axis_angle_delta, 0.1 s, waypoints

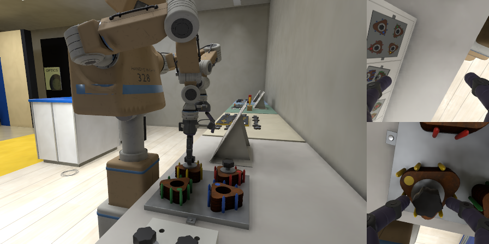R 294 -96 91, -1 0 -100, 21 -98 0, 49, tips 0 -33 146, 0 32 147. L 277 185 135, 0 0 -100, -92 -40 0, 102, tips 0 60 146, 0 -59 147. Base. Camera 484 -810 352, -28 94 -17, 96 29 0

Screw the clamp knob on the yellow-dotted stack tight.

right position: 0.0 0.0 0.1; rotation: 0.01 0.00 1.00 41.1; gripper: 4.9; thumb: 0.0 0.0 0.0; index: 0.0 0.1 0.0
left position: 0.0 0.0 0.0; thumb: 0.0 0.0 0.0; index: 0.0 -0.1 0.0
base: 0.0 0.0 0.0
